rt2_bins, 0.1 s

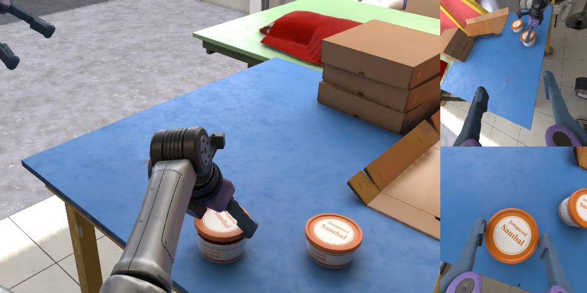R 566 -321 69, 49 9 -87, 16 -99 -1, 97. L 459 59 305, 44 -61 -66, -88 -45 -17, 100. Camera 71 -792 619, 62 60 -52, 70 -72 1

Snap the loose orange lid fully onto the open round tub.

0 127 127 126 128 128 128 31 128 128 128 128 128 128 0
